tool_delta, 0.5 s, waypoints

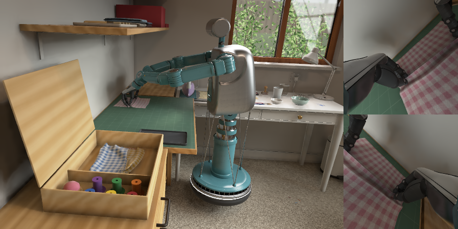R -265 517 1888, 0 100 0, -100 0 8, 0, tips 15 37 125, 25 47 125, 9 50 126. L -280 517 1702, 0 100 0, 100 0 -8, 0, tips 15 -38 125, 24 -51 126, 7 -51 126. Base. Camera 532, 1 32 95, 100 -4 0

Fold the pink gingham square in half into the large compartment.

R500500496t502522492i496492497m497490495 L500501497500500500500t502479493i497510496m499509495 B500500500
